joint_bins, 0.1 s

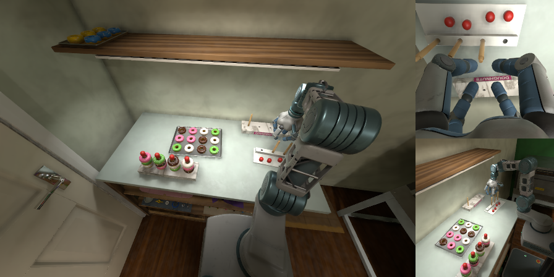R joints 15 1 1 112 -2 57 -54, 567 -141 173, 16 -3 -99, 77 63 10, 40, tips 0 -29 158, 30 0 157, 0 30 158, -29 0 157. Torso joints 587. Base. Camera 17 173 707, 66 9 -75, 14 -99 0

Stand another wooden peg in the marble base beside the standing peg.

129 129 127 129 127 127 129 64 128 128 128 128 128 128 128 128 128 128 128 128 128 128 128 128
